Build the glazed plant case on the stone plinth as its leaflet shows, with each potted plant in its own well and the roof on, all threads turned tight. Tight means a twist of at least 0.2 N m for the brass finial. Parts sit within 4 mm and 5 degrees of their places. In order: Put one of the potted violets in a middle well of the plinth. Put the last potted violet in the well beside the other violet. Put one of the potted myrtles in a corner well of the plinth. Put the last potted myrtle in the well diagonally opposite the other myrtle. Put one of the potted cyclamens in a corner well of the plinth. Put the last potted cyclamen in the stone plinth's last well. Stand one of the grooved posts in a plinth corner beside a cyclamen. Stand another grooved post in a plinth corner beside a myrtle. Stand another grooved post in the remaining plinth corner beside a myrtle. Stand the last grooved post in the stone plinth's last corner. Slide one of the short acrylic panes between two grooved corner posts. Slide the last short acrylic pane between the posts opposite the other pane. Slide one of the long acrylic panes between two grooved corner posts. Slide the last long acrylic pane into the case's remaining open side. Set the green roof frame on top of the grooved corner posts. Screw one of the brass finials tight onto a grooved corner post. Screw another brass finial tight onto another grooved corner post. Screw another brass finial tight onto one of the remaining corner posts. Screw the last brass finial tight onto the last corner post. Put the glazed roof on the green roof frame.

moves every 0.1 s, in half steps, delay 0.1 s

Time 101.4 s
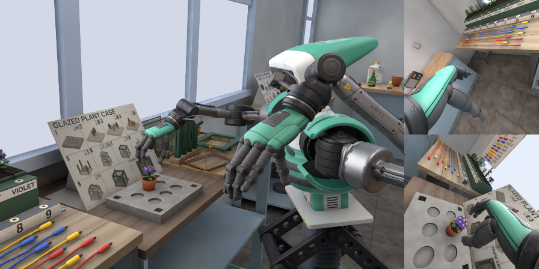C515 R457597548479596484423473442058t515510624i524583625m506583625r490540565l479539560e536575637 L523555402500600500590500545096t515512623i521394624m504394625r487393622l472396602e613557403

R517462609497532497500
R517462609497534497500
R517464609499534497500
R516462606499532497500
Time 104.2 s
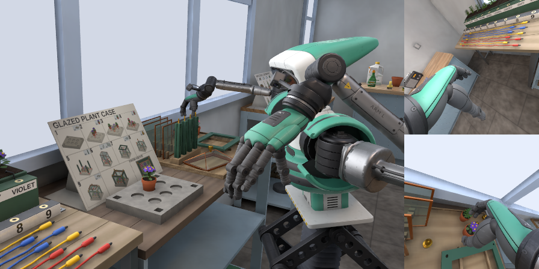C515 R480595701484599505444487582058t515510624i524583625m506583625r490540566l479539560e584555652 L524555402500600500590500545096t515512623i521394624m504394625r487393622l472396602e613557403

R506526552500516500500
R503518529502510501500
R502508512
hold
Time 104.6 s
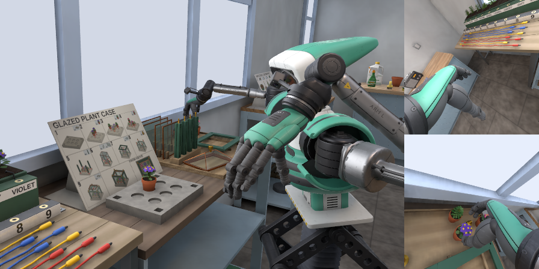C515 R482601713486599506455488588058t515510624i524583625m506583625r490540566l479539560e579557653 L524555402500600500590500545096t515512623i521394624m504394625r487393622l472396602e613557403

R500500500
hold
hold
hold
R503512503
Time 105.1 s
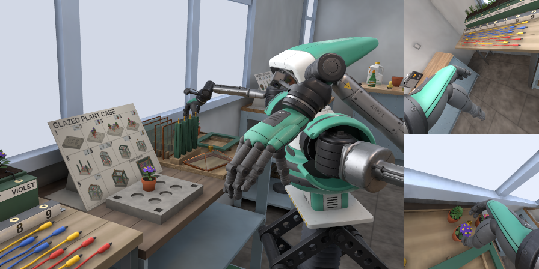C515 R482601713486599507455487589058t515510624i524583625m506583625r490540566l479539560e579557653 L524555402500600500590500545096t515512623i521394624m504394625r487393622l472396602e613557403

R505528504498500499500
R507544505
R505552504
R505554504
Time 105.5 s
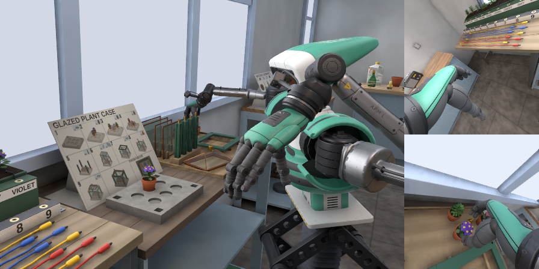C515 R483606714486599506455488589058t515510624i524583625m506583625r490540566l479539560e579557653 L524555402500600500590500545096t515512623i521394624m504394625r487393622l472396602e613557403

R502550501
R500540500
R500530500
R502516501
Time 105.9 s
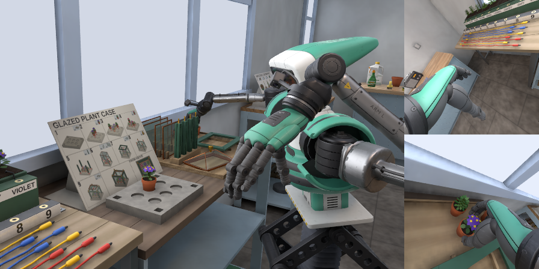C515 R483616714486599506455488589058t515510624i524583625m506583625r490540566l479539560e578558653 L524555402500600500590500545096t515512623i521394624m504394625r487393622l472396602e613557403

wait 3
R500500500
hold
hold
Rt500505500i500495500m500495500
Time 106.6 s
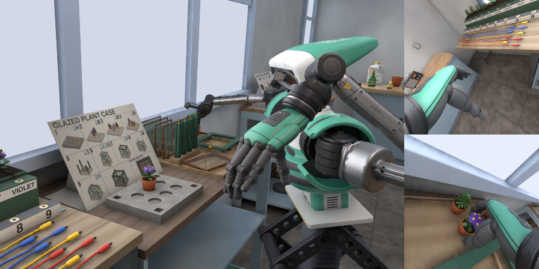C515 R483619714486599506455488589058t515510624i524583625m506583625r490540566l479539560e578558653 L524555402500600500590500545096t515512623i521394624m504394625r487393622l472396602e613557403

hold
Rt500505500i500495500m500495500
Rt500504500i500495500m500496500
Rt500504500i500495500m500496500
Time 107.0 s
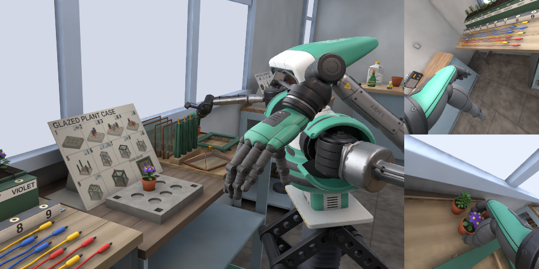C515 R483619714486599506455488589048t515515624i524578625m506578625r490540566l479539560e578558653 L524555402500600500590500545096t515512623i521394624m504394625r487393622l472396602e613557403

Rt500499500i499500500m500496500
Rt500502500i499499500m500499500
Rt501509499i499496499m500498499r500500498l500500499
Rt501515498i500493499m500496499r500500497l501500497
Rt501515498i500493499m500494499r500500497
Rt501515498i499492499m500493499r500500497l501500497
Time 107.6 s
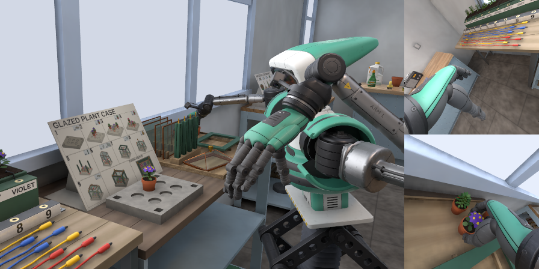C515 R483619714486599506455488589044t515517624i524576625m506576625r490540564l479539558e578558653 L524555402500600500590500545096t515512623i521394624m504394625r487393622l472396602e613557403

Rr500500497
Rr500500497l500500498
Rr500500497l500500498
hold
R500496500r500501497l500501498
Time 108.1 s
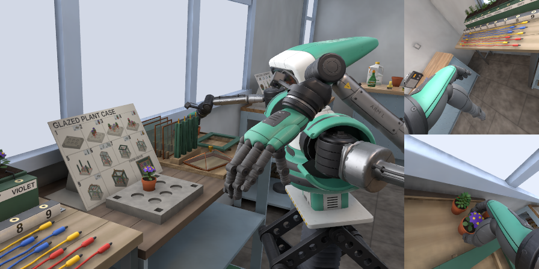C515 R483619714486599506455488589044t515517624i524575625m506575625r490540559l479539554e578558653 L524555402500600500590500545096t515512623i521394624m504394625r487393622l472396602e613557403

R500478500
R500458496
R499442482500492500500r499501499l500501499
R498438464500484500500
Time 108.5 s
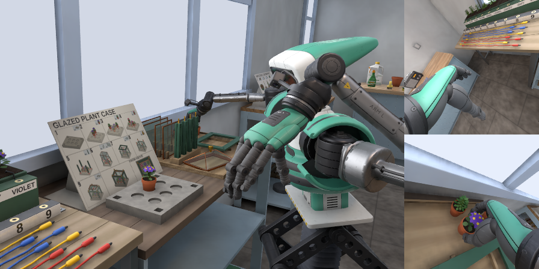C515 R483613714486599506455488589044t515517625i524575625m506575625r490541557l479540552e579558653 L524555402500600500590500545096t515512623i521394624m504394625r487393622l472396602e613557403

R497434445500474500500e536486498
R496434427500466500500r500502499l500501499e540488497
R494432415500460500500
R496432412500458500500
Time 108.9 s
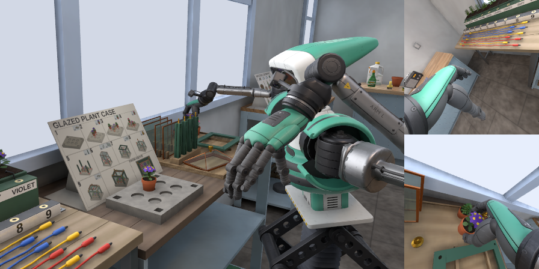C515 R482600702485599504439487578044t515517625i524575625m506575625r490543556l478542551e585555652 L524555402500600500590500545096t515512623i521394624m504394625r487393622l472396602e613557403

R496432410498458499500
R494430411498458499500
R492432410498458499500
R492436410498458499500
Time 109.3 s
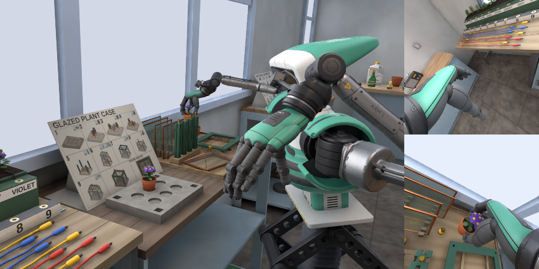C515 R481587684485599500419487558044t515517625i524575625m506575625r490543556l478542551e591553651 L524555402500600500589500545096t515512623i521394624m504394625r487393622l472396602e613557403

R494440411498458499500
R494444411498458499500
R494450411498458499500
R492454410498460499500
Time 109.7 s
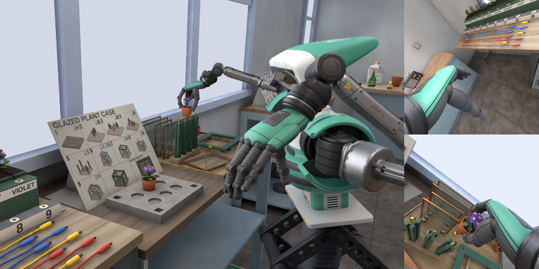C515 R480575666486599496406488533044t515517625i524575625m506575625r490543556l478542551e592553651 L524555402500600500590500545096t515512623i521394624m504394625r487393622l472396602e613557403

R492458410498460499500e476516505
R492462410498458499500
R492464410500458500500
R494468411500458500500
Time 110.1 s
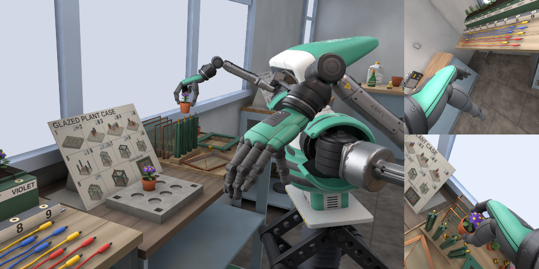C515 R479567648488599491401488505044t515517625i524575625m506575625r490543556l478542551e587555652 L524555402500600500590500545096t515512623i521394624m504394625r487393622l472396602e613557403

R494478411498458499500
R493490413498458499500
R493506413498460499500
R493518413500460500500
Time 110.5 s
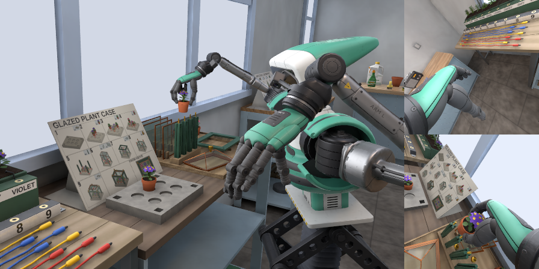C515 R477563630491599488403488477044t515517625i524575625m506575625r490543556l478542551e580556653 L524555402500600500590500545096t515512623i521394624m504394625r487393622l472396602e613557403

R494532411500460500500
R492538410498460499500
R492542410498460499500
R493544413498458499500
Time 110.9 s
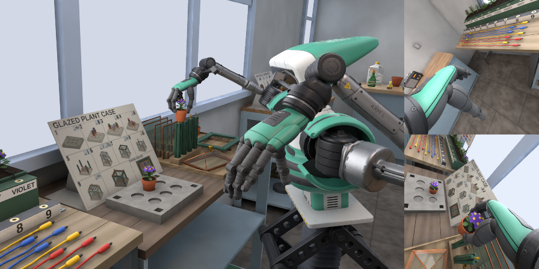C515 R476570612495599486414488451044t515517625i524575625m506575625r490543556l478542551e574558653 L524555402500600500590500545096t515512623i521394624m504394625r487393622l472396602e613557403

R493544413499458502500
R493544413499460502500
R494542411500460500500
R494542411498460499500
